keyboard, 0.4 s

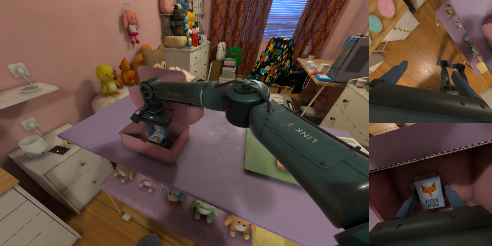R -110 395 453, 0 100 1, -91 0 41, 70. L -474 131 182, 0 100 0, 98 0 21, 110. Base. Head -12 36. Camera 443, 0 59 81, 100 0 0

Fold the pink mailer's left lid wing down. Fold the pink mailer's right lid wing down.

R> d9 r67 s19 k1 e3 j2 x10
